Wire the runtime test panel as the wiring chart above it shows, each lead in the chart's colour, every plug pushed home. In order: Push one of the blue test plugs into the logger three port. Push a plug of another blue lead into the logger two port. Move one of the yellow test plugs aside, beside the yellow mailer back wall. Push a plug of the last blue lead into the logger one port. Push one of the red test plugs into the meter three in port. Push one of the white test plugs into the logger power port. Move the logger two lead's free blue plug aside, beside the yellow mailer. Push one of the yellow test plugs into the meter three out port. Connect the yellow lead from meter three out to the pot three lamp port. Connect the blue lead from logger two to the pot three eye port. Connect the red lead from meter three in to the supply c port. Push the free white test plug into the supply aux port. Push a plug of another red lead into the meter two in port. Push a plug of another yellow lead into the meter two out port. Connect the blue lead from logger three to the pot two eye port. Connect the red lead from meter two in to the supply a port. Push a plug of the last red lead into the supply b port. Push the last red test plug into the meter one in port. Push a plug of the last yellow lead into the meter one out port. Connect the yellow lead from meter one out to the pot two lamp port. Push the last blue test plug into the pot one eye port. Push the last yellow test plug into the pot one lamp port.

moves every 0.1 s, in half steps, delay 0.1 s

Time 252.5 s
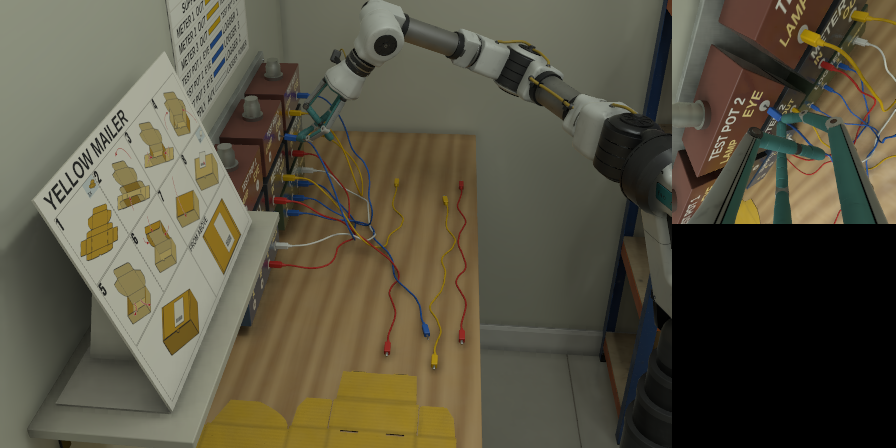C532 R472694653439579508578562489030t500553654i505500697m494499697e595669675

hold
R496496499
R494496498
hold
hold
hold
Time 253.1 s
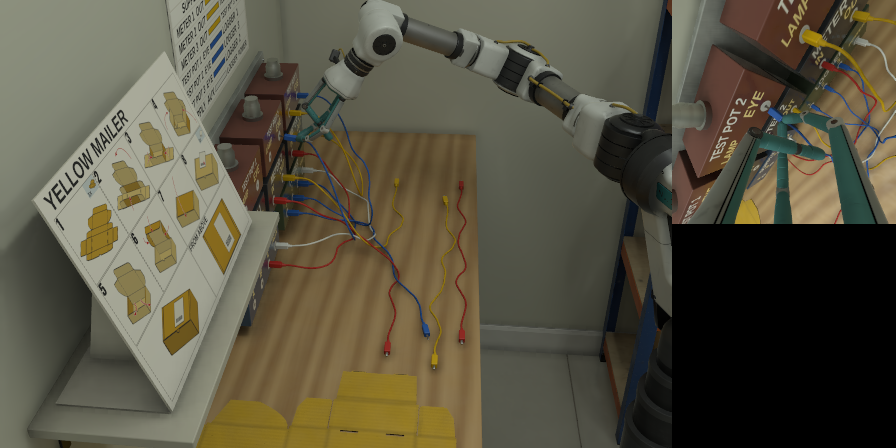C532 R471694653439579508578561489030t500553654i505501697m494501697e594669675

R496496499
R497494497
R495492496
R495492496
R495492496
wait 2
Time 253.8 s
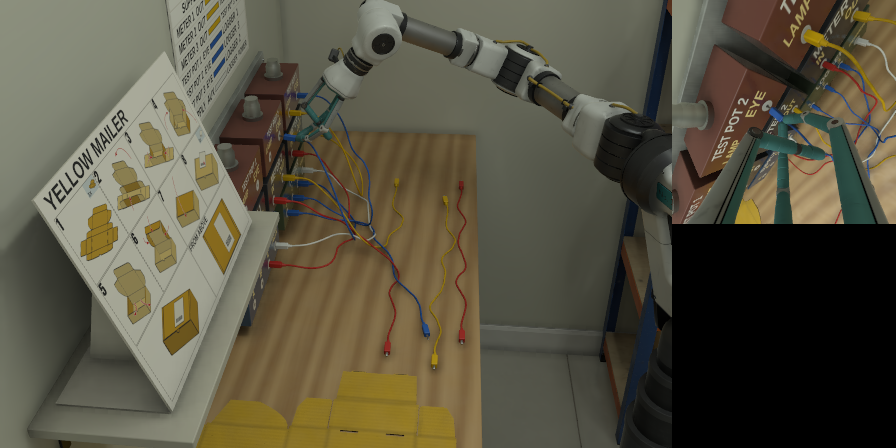C532 R471693653439579508578561489030t500553654i505502697m494502697e593668674

hold
R496494499
R496492499
R496490499
R496490499
hold
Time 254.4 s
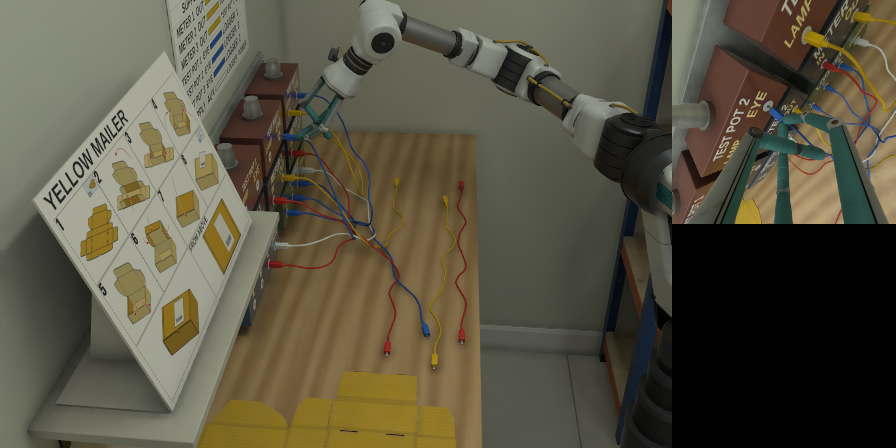C532 R471693653439579508578561489031t500553654i505502697m494502697e593668674

hold
R499494497
hold
hold
hold
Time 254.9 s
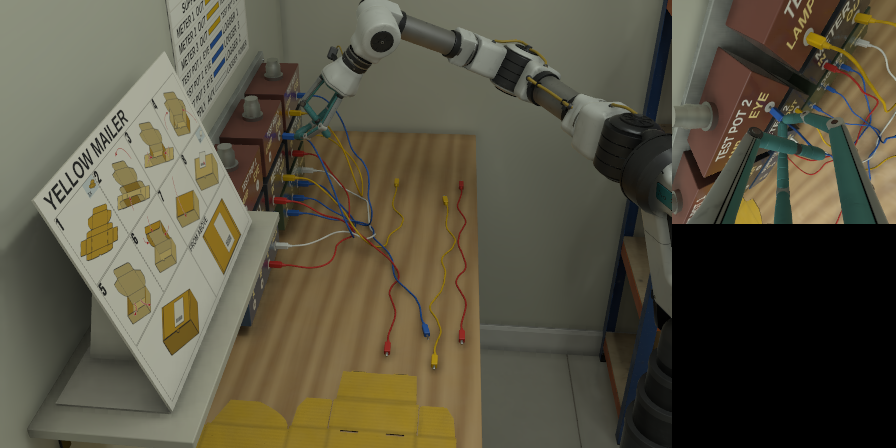C532 R471692653439579508578561489030t500553654i505502697m494501697e593668674

R493494497
R486492499
R477490499
R470488501
R467488502i484489493m515492493
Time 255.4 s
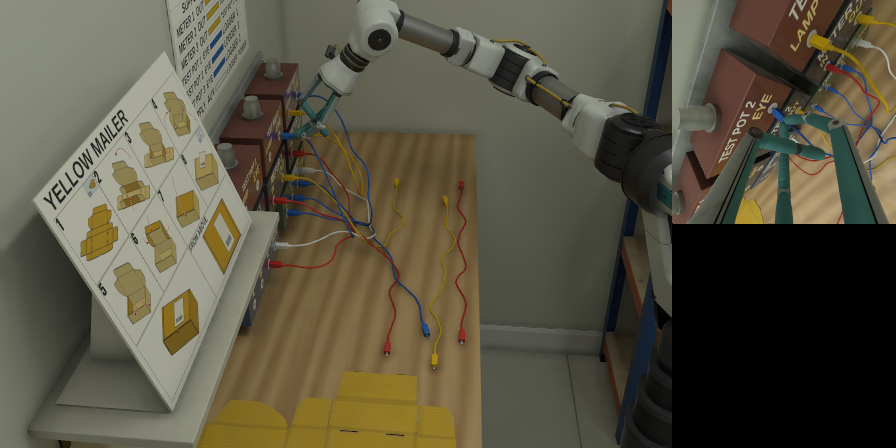C532 R469691653440579508578561489034t500553654i505506697m493506698e590668673

R467488502i484486492m515488493
Ri484488492m515490493
R483496500
R501508496
R519516495
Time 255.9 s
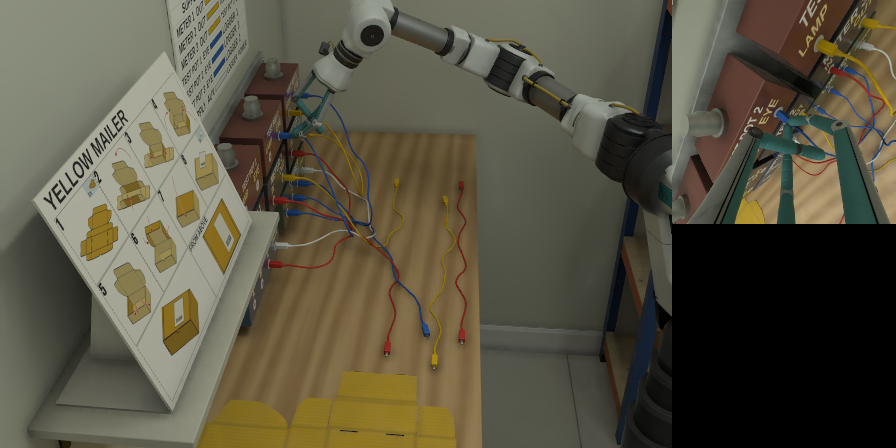C532 R467690653440580508579561489038t500553654i506510698m494510698e588667672

R521516495
R515508495
Ri483495494m515497495
Ri483498494m515499495
Rm515499494
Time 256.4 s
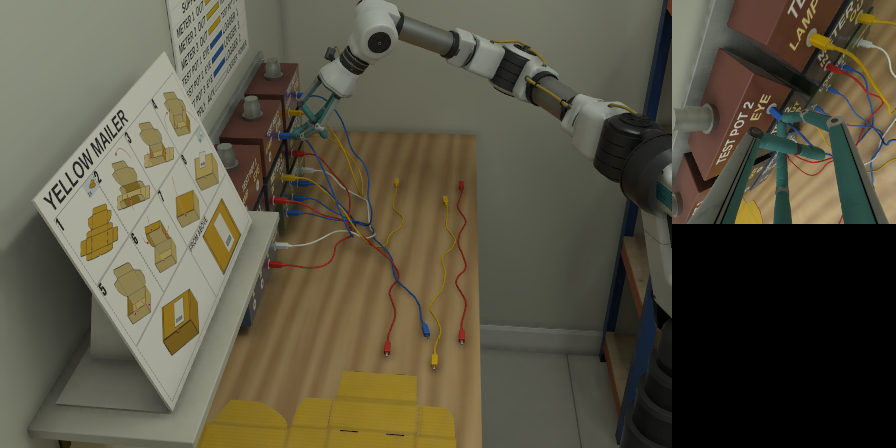C532 R469693653439579508578562489030t500553654i506499697m495499696e592668674

Rm516499494
Ri507504500m493504500
Ri510506500m490506500
Ri509505500m490505500
Ri506503501m495503501
Ri498501502m503500502
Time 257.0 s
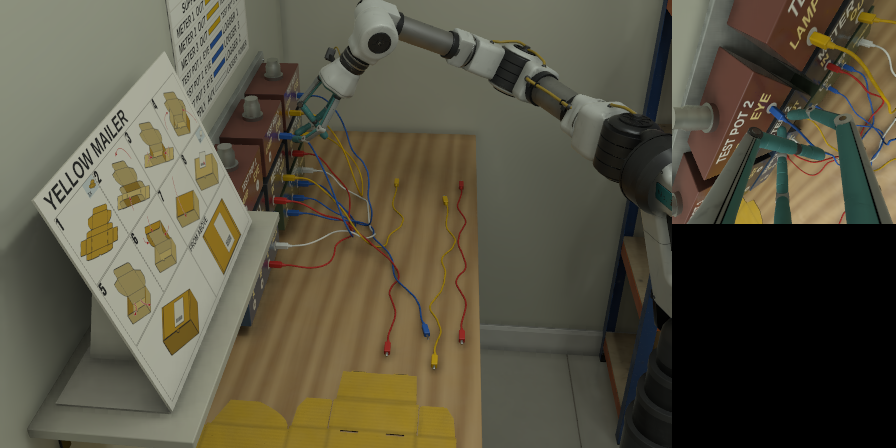C532 R469693653439579508578562489044t500553654i515505697m485505697e592668674

Ri495500503
Rm504500502
Ri496500501m503501501
hold
hold
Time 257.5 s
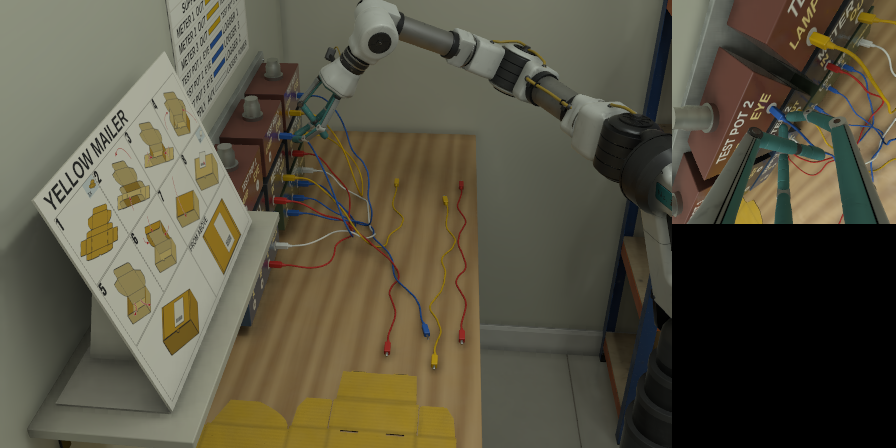C532 R469693653439579508578562489037t500553654i510505699m490505699e592668674

R512478496
R526458495
R547438490500488500500
R569434484500476500500
R583456468500464500500
